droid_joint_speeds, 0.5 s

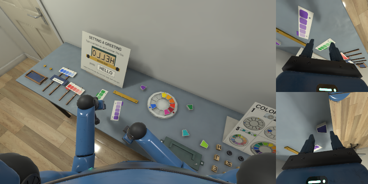R joints -48 -10 113 2 -85 -7, 313 58 60, 18 26 -95, -82 57 0, 53. L joints 3 -6 118 0 -90 4, 467 236 109, 36 2 -93, -11 99 -2, 53. Torso joints 735. Base. Head 0 57. Camera 100 0 848, 54 0 -84, 0 -100 0

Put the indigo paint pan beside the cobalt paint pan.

[-0.01, 0.01, -0.06, 0.00, 0.05, 0.01, 0.44, 0.00, 0.00, 0.00, 0.00, 0.00, 0.00, 0.44, 0.000, 0.000, 0.000, 0.000, 0.00, 0.00]
